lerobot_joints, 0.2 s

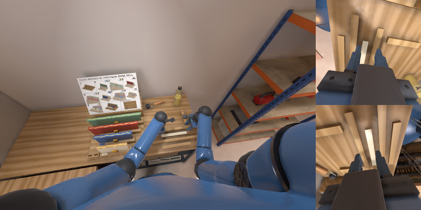R joints 20 4 94 16 -100 71, 451 -291 116, 6 26 -96, -100 0 -6, 36. L joints -40 17 78 -3 -92 129, 451 -77 112, 7 1 -100, 100 0 7, 36. Torso joints 829. Base. Camera 102 -12 933, 58 -9 -81, -15 -99 0
{"right_j1.pos": 20.5, "right_j2.pos": 4.0, "right_j3.pos": 94.4, "right_j4.pos": 15.8, "right_j5.pos": -100.3, "right_j6.pos": 71.4, "right_grip.pos": 38, "left_j1.pos": -39.6, "left_j2.pos": 17.3, "left_j3.pos": 77.5, "left_j4.pos": -2.9, "left_j5.pos": -92.3, "left_j6.pos": 129.5, "left_grip.pos": 38, "t1.pos": 828.9, "forward.pos": 0.0, "left.pos": 0.0, "turn_left.pos": 0.0}

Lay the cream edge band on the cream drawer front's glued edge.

{"right_j1.pos": 21.7, "right_j2.pos": 6.3, "right_j3.pos": 83.7, "right_j4.pos": 14.6, "right_j5.pos": -94.5, "right_j6.pos": 68.5, "right_grip.pos": 38, "left_j1.pos": -39.7, "left_j2.pos": 21.0, "left_j3.pos": 64.0, "left_j4.pos": -1.0, "left_j5.pos": -84.4, "left_j6.pos": 130.0, "left_grip.pos": 38, "t1.pos": 829.0, "forward.pos": 0.0, "left.pos": 0.0, "turn_left.pos": 0.0}
